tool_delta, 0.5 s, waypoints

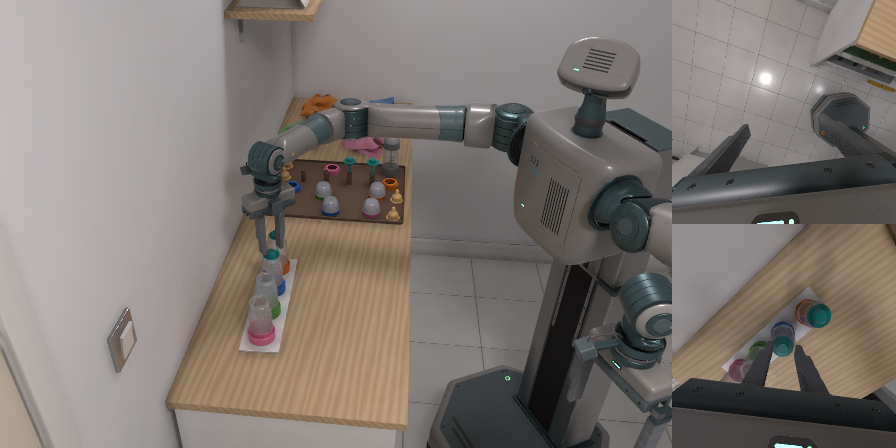R -161 957 1286, 0 100 0, 81 0 58, 39. L 434 819 624, 0 100 0, -35 0 94, 128. Base. Camera 1111, 0 57 82, 100 -1 0

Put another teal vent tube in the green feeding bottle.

R609665482500500500500 L499501500500500500500 B500500500
